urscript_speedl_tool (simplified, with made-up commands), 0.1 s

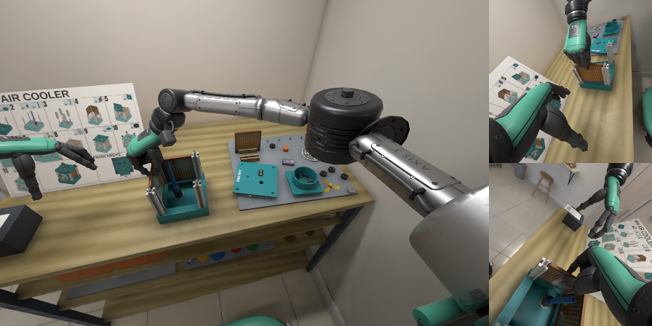R -249 396 362, -2 100 -1, -98 -3 -19, 0, tips 15 39 124, 16 57 125, 7 45 63, -10 43 55, -22 42 51. L -424 359 303, 14 98 -10, -59 0 -80, 96, tips 15 12 123, 21 -106 124, 4 -106 125, -13 -107 122, -28 -104 102. Base. Head -14 41. Camera 551, 1 70 71, 100 -1 0

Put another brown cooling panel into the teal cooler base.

right: speedl(in_tool([0.001, -0.006, 0.037, 0.00, 0.00, 0.00]), a=5)
right: rq_move(254)
right: set_thumb([0.000, 0.000, 0.000])
right: set_index([0.000, 0.000, 0.000])
right: set_middle([0.000, 0.000, 0.000])
right: set_ring([0.000, 0.000, 0.000])
right: set_little([0.000, 0.000, 0.000])
left: speedl(in_tool([0.000, 0.000, 0.000, 0.00, 0.00, 0.00]), a=5)
left: rq_move(0)
left: set_thumb([0.000, 0.000, 0.000])
left: set_index([0.000, 0.000, 0.000])
left: set_middle([0.000, 0.000, 0.000])
left: set_ring([0.000, 0.000, 0.000])
left: set_little([0.000, 0.000, 0.000])
set_base([0.000, 0.000, 0.00])
set_head([0.00, 0.00])
